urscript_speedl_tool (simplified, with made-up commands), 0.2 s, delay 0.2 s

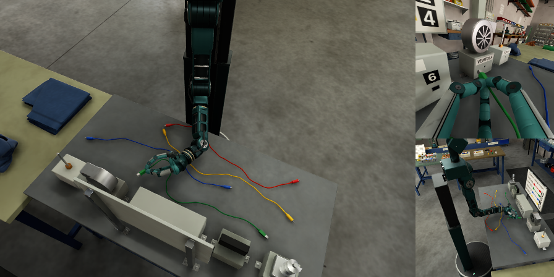R -197 959 470, -96 14 -26, -19 38 91, 0, tips 0 -5 152, 9 5 152, -9 5 152. Base. Camera 1032, 4 83 55, 100 -5 0

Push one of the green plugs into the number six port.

speedl(in_tool([-0.042, -0.064, -0.030, 0.35, -0.03, -0.59]), a=5)
rq_move(255)
set_thumb([0.000, 0.000, 0.000])
set_index([0.000, 0.000, 0.000])
set_middle([0.000, 0.000, 0.000])
set_base([0.000, 0.000, 0.00])
